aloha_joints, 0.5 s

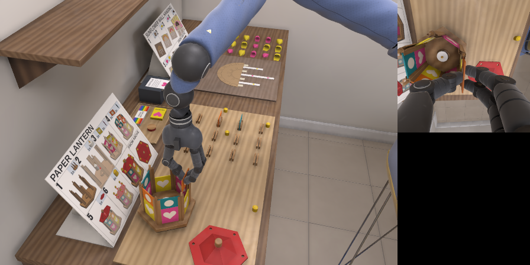R joints 110 12 -113 94 -65 24 -6, 755 89 994, -8 10 -99, -100 1 8, 0, tips 0 -11 176, 15 9 177, -15 9 178. Torso joints 685. Base. Camera 551 764 1742, 18 -75 -64, -97 -25 1
[1.927, 0.218, -1.964, 1.645, -1.141, 0.411, -0.112, 0.00, 0.000, -0.011, 0.176, 0.015, 0.009, 0.177, -0.015, 0.009, 0.178, 0.685, 0.000, 0.000, 0.000]

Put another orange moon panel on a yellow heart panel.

[1.911, 0.180, -1.987, 1.623, -1.161, 0.396, -0.111, 0.00, 0.000, 0.001, 0.170, 0.015, 0.001, 0.174, -0.015, -0.001, 0.173, 0.685, 0.000, 0.000, 0.000]
